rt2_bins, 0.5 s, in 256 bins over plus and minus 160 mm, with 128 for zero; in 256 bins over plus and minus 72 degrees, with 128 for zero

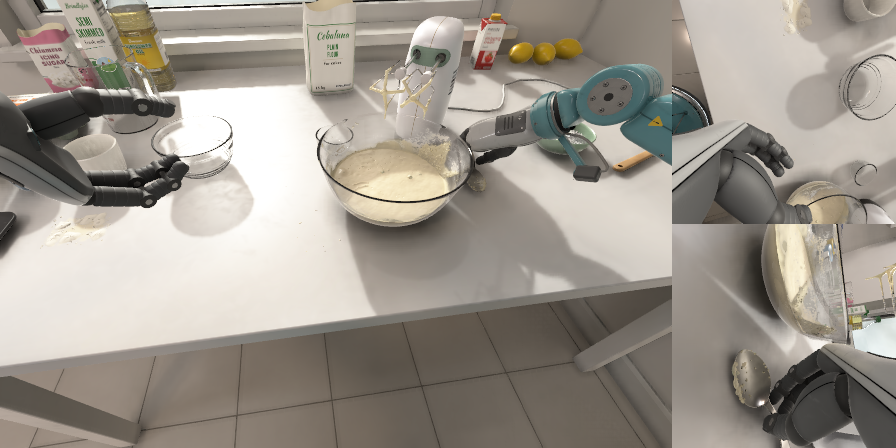R 703 -334 24, 51 -17 -84, 32 95 0, 8, tips 15 33 125, 24 58 126, 6 54 126. L 550 119 198, 59 -78 -21, 9 -20 98, 44, tips 15 -18 124, 24 -76 125, 7 -77 125. Camera 270 -11 360, 67 -9 -74, -14 -99 0

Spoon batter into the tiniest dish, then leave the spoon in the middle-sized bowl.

0 128 128 128 128 128 128 255 129 143 124 126 119 126 128 125 125 128 128 128 128 128 128 139 128 128 128 128 128 128 128 128 128
